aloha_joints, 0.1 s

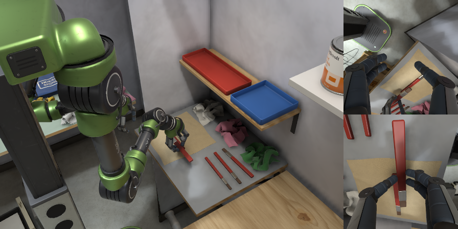R joints -44 -5 98 -37 -59 -129, 436 24 952, 15 0 -99, -99 -3 -15, 16, tips 0 -15 145, 12 18 146, -12 18 146. L joints -14 -39 131 -33 -63 -123, 292 225 1002, 8 -1 -100, 83 56 6, 59, tips 0 39 145, 12 -38 147, -12 -38 147. Torso joints 816. Base. Camera -50 -884 1997, 35 68 -64, 86 -50 -7
[-0.249, -0.677, 2.295, -0.581, -1.098, -2.151, 0.47, 0.000, 0.039, 0.145, 0.012, -0.038, 0.147, -0.012, -0.038, 0.147, -0.768, -0.087, 1.713, -0.638, -1.025, -2.243, 0.13, 0.000, -0.015, 0.145, 0.012, 0.018, 0.146, -0.012, 0.018, 0.146, 0.816, 0.000, 0.000, 0.000]

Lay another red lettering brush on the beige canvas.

[-0.249, -0.677, 2.295, -0.580, -1.097, -2.152, 0.47, 0.000, 0.039, 0.145, 0.012, -0.038, 0.147, -0.012, -0.038, 0.147, -0.881, -0.017, 1.620, -0.752, -1.045, -2.106, 0.01, 0.000, -0.005, 0.141, 0.012, 0.011, 0.144, -0.012, 0.009, 0.144, 0.816, 0.000, 0.000, 0.000]
